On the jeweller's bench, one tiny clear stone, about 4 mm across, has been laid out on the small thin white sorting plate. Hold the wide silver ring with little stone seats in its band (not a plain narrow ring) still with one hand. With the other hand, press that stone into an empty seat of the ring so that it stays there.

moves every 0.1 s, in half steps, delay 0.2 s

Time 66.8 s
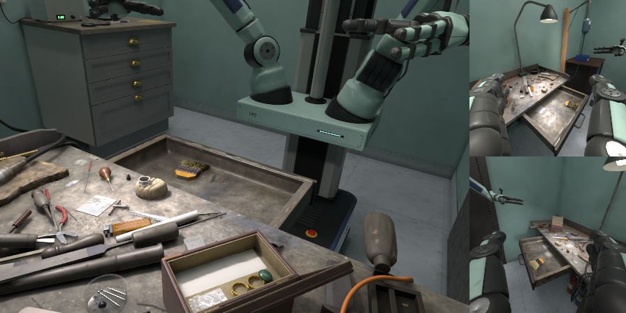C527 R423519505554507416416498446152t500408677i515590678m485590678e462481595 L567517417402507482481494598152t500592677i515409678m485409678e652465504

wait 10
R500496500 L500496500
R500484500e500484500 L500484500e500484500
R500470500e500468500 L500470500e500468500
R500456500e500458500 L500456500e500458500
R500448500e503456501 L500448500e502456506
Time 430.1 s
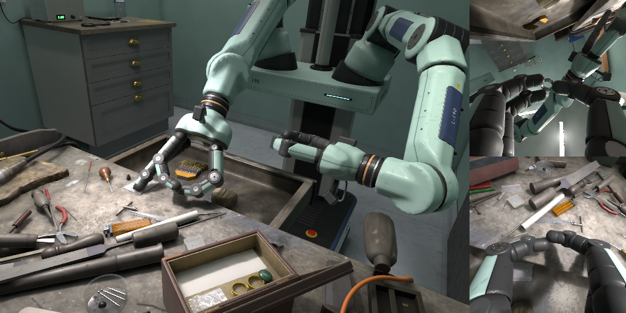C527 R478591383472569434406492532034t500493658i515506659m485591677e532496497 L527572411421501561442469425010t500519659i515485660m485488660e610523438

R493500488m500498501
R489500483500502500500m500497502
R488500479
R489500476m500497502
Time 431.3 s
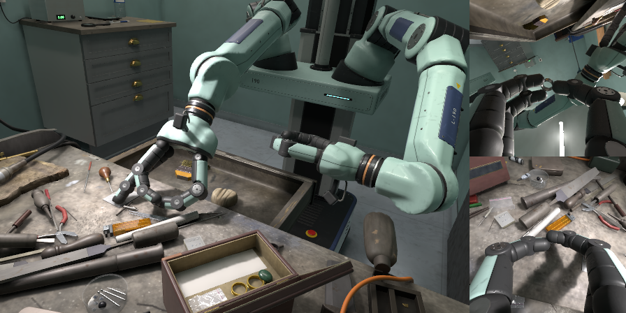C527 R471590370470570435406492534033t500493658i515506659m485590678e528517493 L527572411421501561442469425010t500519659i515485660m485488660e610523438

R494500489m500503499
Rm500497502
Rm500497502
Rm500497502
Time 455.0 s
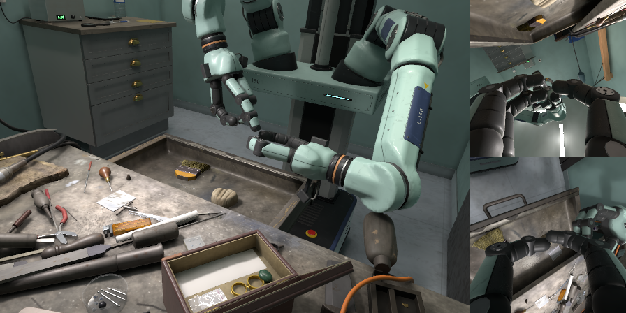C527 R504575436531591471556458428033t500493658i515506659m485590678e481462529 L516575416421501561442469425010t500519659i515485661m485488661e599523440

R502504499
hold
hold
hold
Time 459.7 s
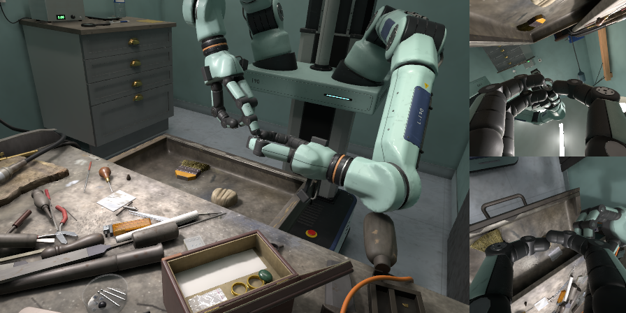C527 R504575436531590471555458428030t500493658i515506659m485583682e481462530 L516575416421501561442469425010t500519660i515486660m485488661e599523440

R485490510511530500500m500505497
R483498511513534501500
R486504507511536502500e540482492
R487506505511538502500e541486489
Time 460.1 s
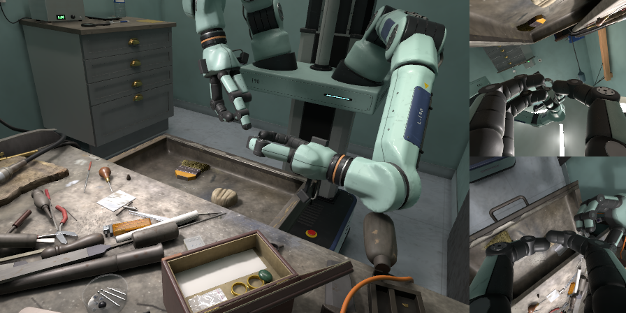C527 R501573438526592472540463416033t500493658i515506659m485589678e485458531 L516575416421501561442469425010t500519660i515486660m485488661e599523440

R489508504511536502500e540490487
R487508505513536500500e539494485
R487508505513536500500e539494483
R489508504511536502500e537496484
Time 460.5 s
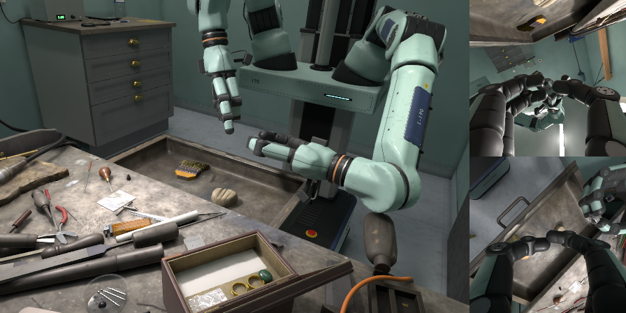C527 R497575439517595475513472405033t500493658i515506659m485590678e494456528 L516575416421501561442469425010t500519660i515486660m485488661e599523440

R489510504511536502500
R489510504511538502500
R492512501511538502500
R499516498513536501500
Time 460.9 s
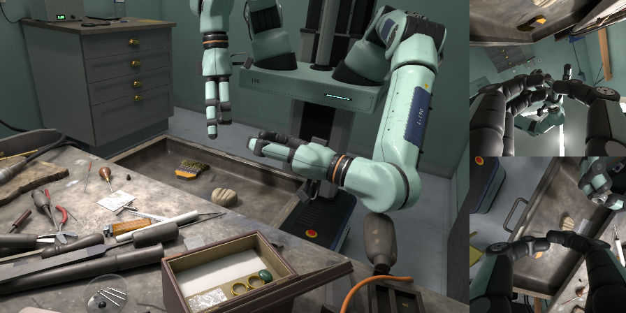C527 R495576440511597478489479403033t500493658i515506659m485590678e501455525 L516575416421501561442469425010t500519660i515486660m485488661e599523440

R508520493513536501500
R513524489511536502500
R515524488511536502500
R513524489511536502500
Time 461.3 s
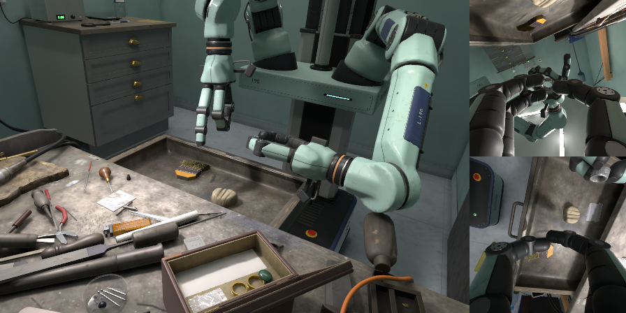C527 R496581439504599486460489409033t500493658i515506659m485590678e510459519 L516575416421501561442469425010t500519660i515486660m485488661e599523440

R513524489511536502500
R515526488511536500500
R520528484511536500500
R525532480511534500500
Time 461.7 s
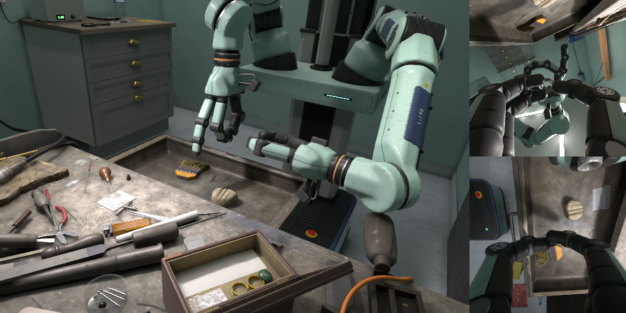C527 R499587436501600494437496422033t500493658i515506659m485590678e518466512 L516575416421501561442469425010t500519660i515486660m485488661e599523440

R533538475509526501500
R541540472505516502500
R534532477503510501500
R524522485502508499500
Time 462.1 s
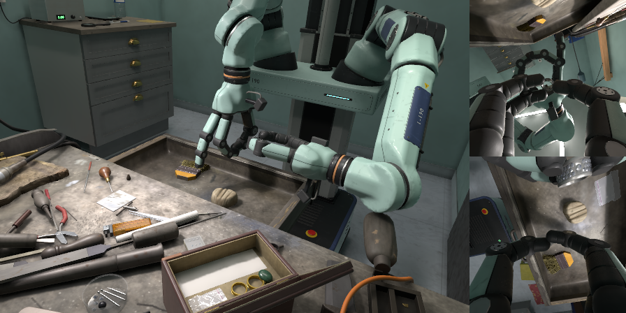C527 R507595431500600500425500434033t500493658i515506659m485590678e526477505 L516575416421501561442469425010t500519660i515486660m485488661e599523440

R510512492
R503504497
hold
hold
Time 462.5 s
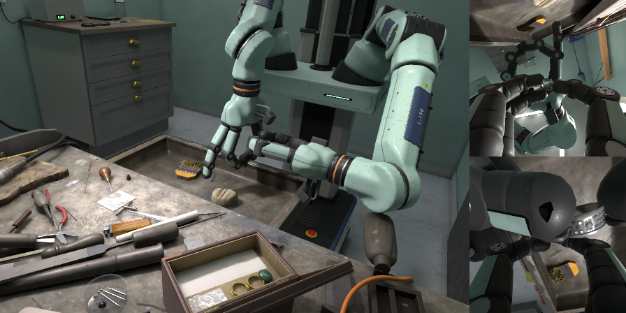C527 R509597430500600501423501436033t500493658i515506659m485590678e527481503 L516575416421501561442469425010t500519660i515486660m485488661e599523440

hold
R488490507
R476478515
R463468520
R456462525
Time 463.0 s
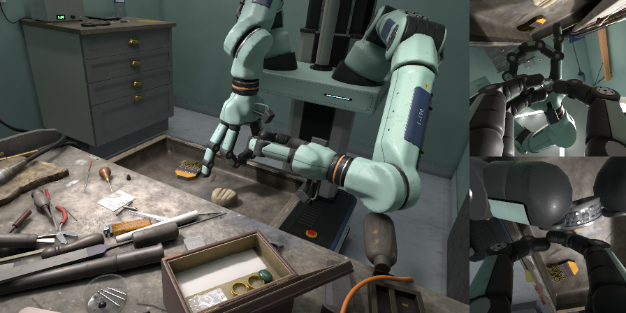C527 R506594432500600500423501436033t500493658i515506659m485590678e526478504 L516575416421501561442469425010t500519660i515486660m485488661e599523440

R445454531 L501500502496502500500
R441450535498502501500 L500498504490504497500
R451460533496506500500 L498496507482508496500
R462474529491512499500 L497498510473510495500
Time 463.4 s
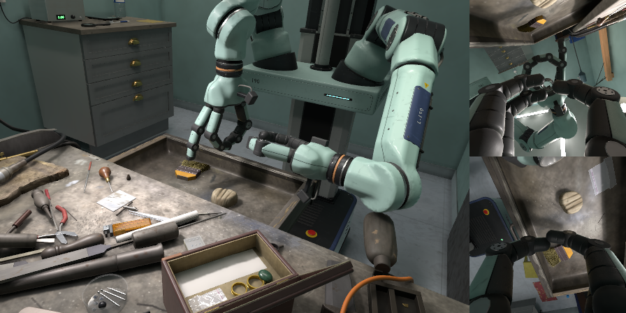C527 R494584438500600499423499437033t500493658i515506659m485590678e520469509 L516575417422505563440466428010t500519660i515486660m485488661e599522440

R462480529487516499500 L497498510467512493500
R457478533485518499500 L496496512465514492500
R456476536482520498500e480454544 L497496514463514492500i500506497
R459478534482522498500e480456544 L497498514463514492500t500495498
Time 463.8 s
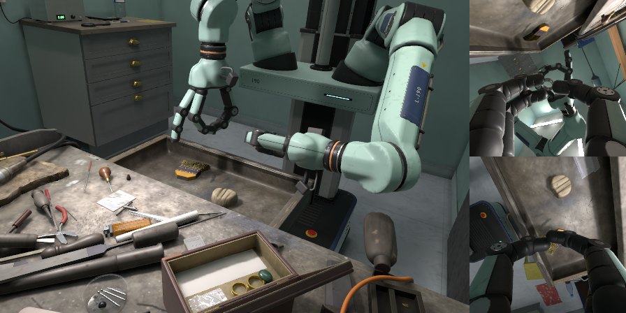C527 R485580444501599489416494447033t500493658i515506659m485590678e515460517 L515575419429524566432454443010t500519660i515486660m485488661e596513442

R468484529482522498500 L497496514465514492500
R474490521482522498500 L494496513464516490500t500495497
R480496516482522498500 L492498512464518490500t500494497i500507496m500504498
R485498512480520499500 L491498510467520491500
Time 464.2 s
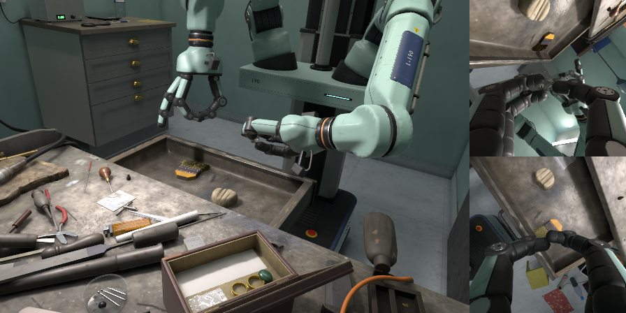C527 R479577449499597476408490462033t500493658i515506659m485590678e510452526 L515576422438545564424446465010t500519659i515486660m485488661e592500445

R489500511480520499500 L491498510469522490500t500495497
R488502509480522497500 L486500509468522489500i500506496m500503498
R488502509480522497500 L486500507468522489500m500504498
R487500511480522499500 L486500507469522490500t500495498m500503498
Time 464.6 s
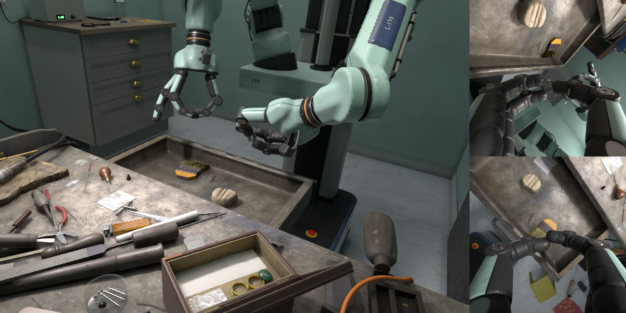C527 R476577451496593464404487477033t500493658i515506659m485590678e505448532 L513576424450561561417445487010t500519659i515486660m485488661e586492450

R487500511482522498500 L486500507469524490500t500496498i500506497
R489500511482522496500 L487500505471524490500
R490502508480520497500 L484498504471526492500t500495498
R492504507480520499500 L485498501471526492500
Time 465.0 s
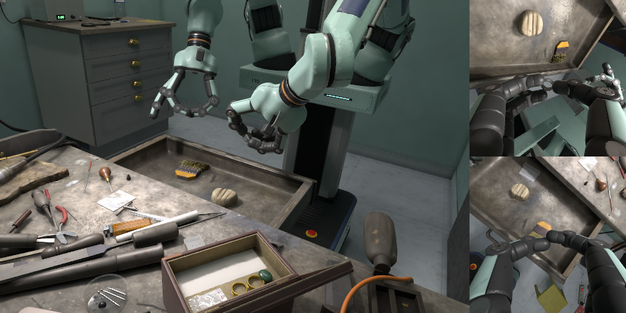C527 R474577453491587452401487495033t500493658i515506659m485590678e497446538 L510576425465577553414451513010t500519659i515486660m485488661e578487457

R500506500480522499500 L485498501471528492500
R509508495480522499500 L487500499474528493500
R514512491480520499500 L487500499474528493500
R519516487480520497500 L487500499473528491500
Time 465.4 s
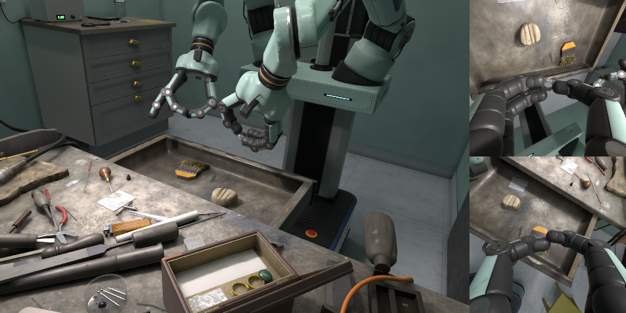C527 R473578453483580443401488512033t500493658i515506659m485590678e485449543 L508577425479588542417461540010t500519659i515485660m485488661e572484463

R520516484480522497500 L485498501474528493500
R520516484480522497500 L487500500472528493500
R522516483480522499500 L489500500472528493500
R522516485480520499500 L489498500473528495500
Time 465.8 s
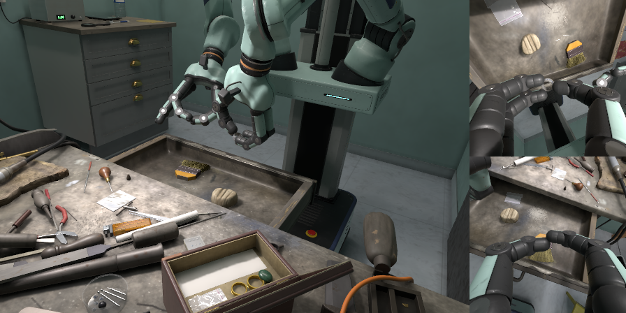C527 R477582449474571434405494531033t500493658i515506659m485590678e479455539 L505577424492597524427478565010t500519659i515485660m485488661e566480469

R520514486482518498500 L491500499474530495500
R519514487485518499500 L490500497475530496500
R517514483487514500500 L491500499478526498500
R521514475490508502500 L495500498482520496500
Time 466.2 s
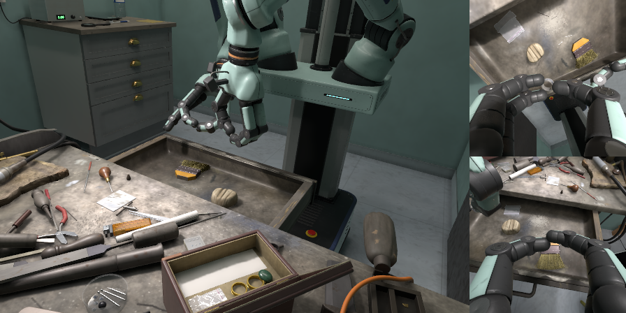C527 R481584446465563430410500544033t500493658i515506659m485590678e479462531 L503577423498600507443493582010t500519659i515485660m485488661e562475477

R530522461491506505500 L497500499489512498500
R542530448489508506500 L498500501
R550534441488508507500
R550532439488508509500
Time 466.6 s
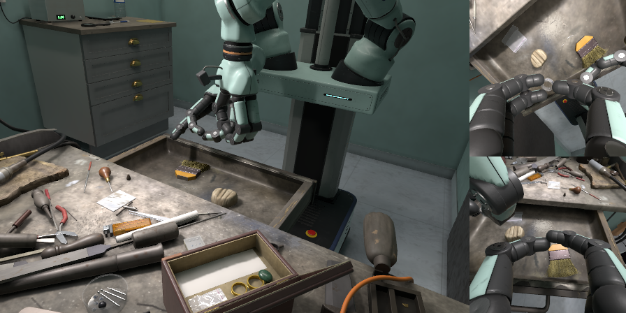C527 R488589437460557428413500549033t500493658i515506659m485590678e485471520 L503577423500600500449499586010t500519659i515485660m485488661e560472480

R541532440488508509500
R536530442486508507500 L500500500
R521528443486508507500
R505522445486506509500e528560466
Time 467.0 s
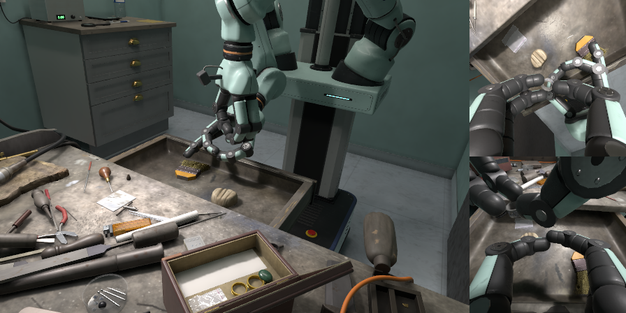C527 R496595425453549426416500554033t500493658i515506659m485590678e496484507 L503577423500600500449499586010t500519659i515485660m485488661e560472480

R494518451488504509500e516554475
R492514460488504509500
R492508473
R494504485
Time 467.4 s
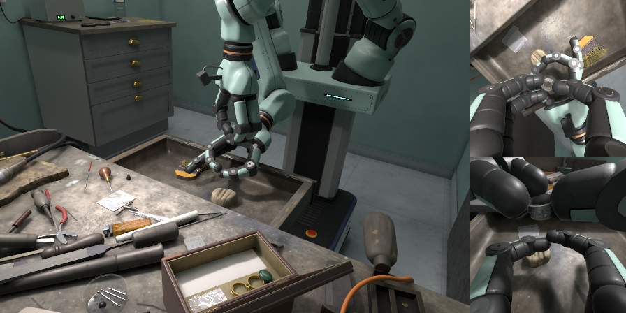C527 R495599415447539424418500557033t500493658i515506659m485590678e502495501 L502577423500600500449500586010t500519659i515485660m485488661e560472480

R495500493
hold
hold
R506494515503498497500
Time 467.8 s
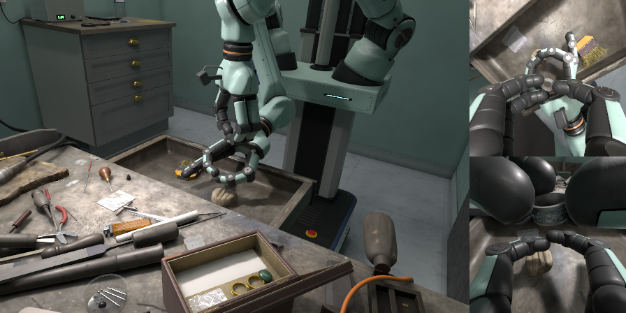C527 R495600413447538424418500557033t500493658i515506659m485590678e502497500 L503577423500600501449499586010t500519659i515485660m485488661e560472480

R510488533507496495500
R512482549510496492500
R507478559514494491500
R488472564516494492500
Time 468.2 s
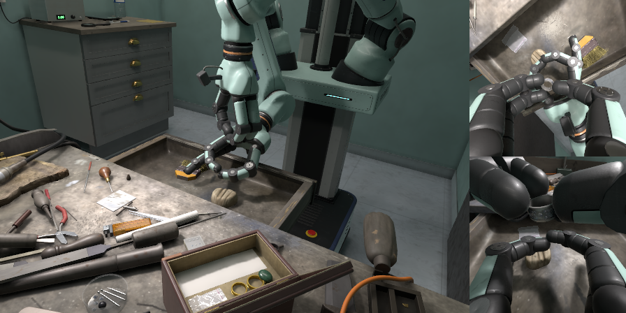C527 R497597420451544425416501555033t500493658i515506659m485590678e500491503 L503577423500600501449499586010t500519659i515485660m485488661e560472480

R469468565514492493500
R452464567514492491500
R445462570514492491500 L499502498
R441460565512492493500 L497512493
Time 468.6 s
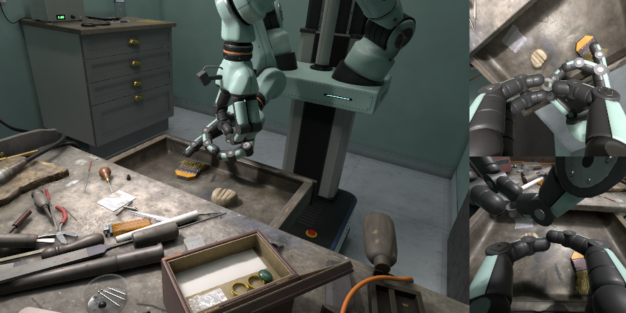C527 R490590434458554427413500550033t500493658i515506659m485590678e490477513 L502577423500600501449499586010t500519659i515485660m485488661e560473480

R440458557511492496500 L494524485
R437456549511494494500 L492536478
R433454544512494493500 L490542474
R428452536514494493500 L488546473
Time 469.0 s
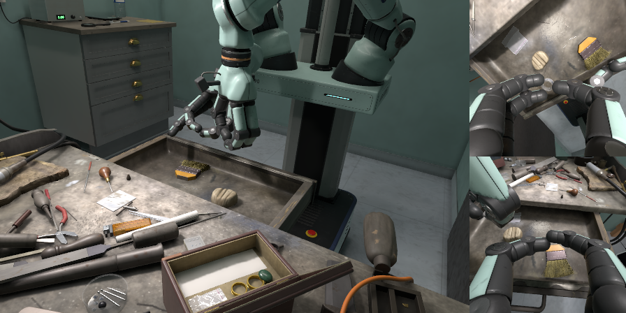C527 R479583445464561429411500546033t500493658i515506659m485590678e480463530 L501582420500600501449499586010t500519659i515485660m485488661e559478478

R428452529516492492500 L488546473
R426452525516492492500 L490548474
R426452524519492493500 L492548479
R429454522519494493500 L494548485
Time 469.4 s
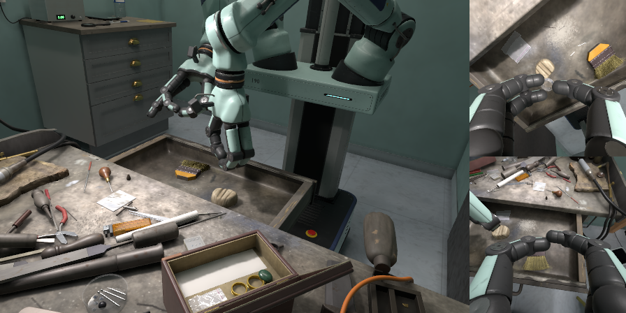C527 R462572453471571436409500541033t500493658i515506659m485590678e476451547 L499593414500600501449499586010t500519659i515485660m485488661e556489473

R437458521516494492500 L494544489
R447466518512494493500 L497536493
R458474514511494496500 L499524496
R467478510511496496500 L499516498
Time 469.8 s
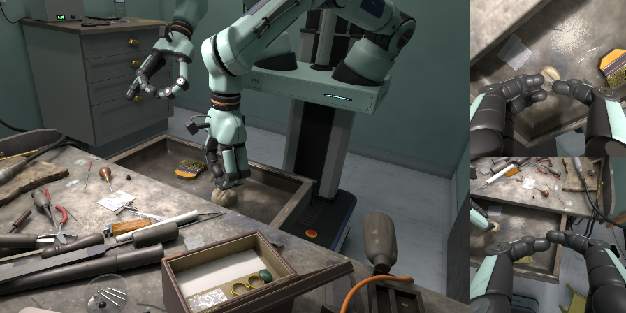C527 R451564457477578442407500536033t500493658i515506659m485590678e482444554 L498601412500600501449499586010t500519659i515485660m485488661e555498471

R471478509509498496500 L500512500
R473482508506498498500
R479488508 L498502501
hold
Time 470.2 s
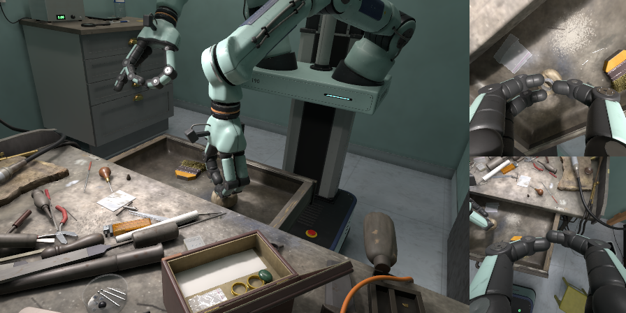C527 R444560459481582446406501534033t500493658i515506659m485590678e490441551 L498604411500600501449499586010t500519659i515485660m485488661e554500470

R498498501
hold
hold
hold
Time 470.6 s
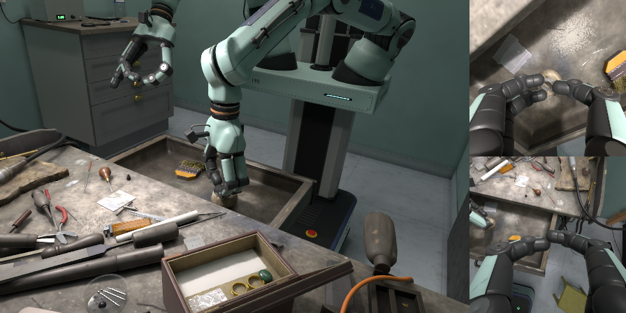C527 R443559459481582446406501534033t500493658i515506659m485590678e490441551 L498604411500600501449499586010t500519659i515485660m485488661e554500470

L500502500
L500508500
L500510500
L500510500
R500500500 L500506500
L500506500
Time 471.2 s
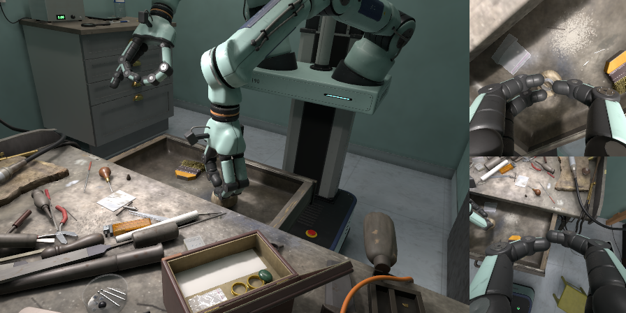C527 R443559459481582446406501534033t500493658i515506659m485590678e490441551 L498606411500600501449499586010t500519659i515485660m485488661e554501470

L500506500
L501508502t500494497m500504498
L500498500i500507497
L500498500
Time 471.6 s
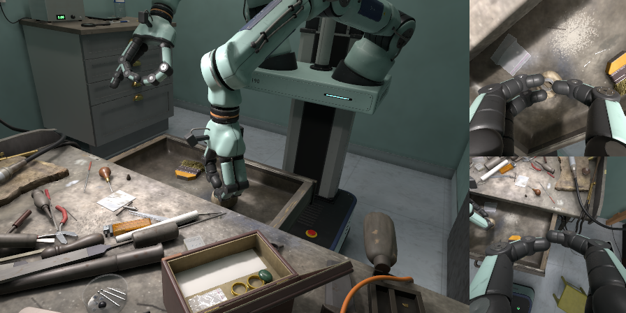C527 R443559459481582446406501534033t500493658i515506659m485590678e490441551 L498606411500600500449500586010t500519659i515486660m485488660e554501470

Li500507496
hold
hold
hold
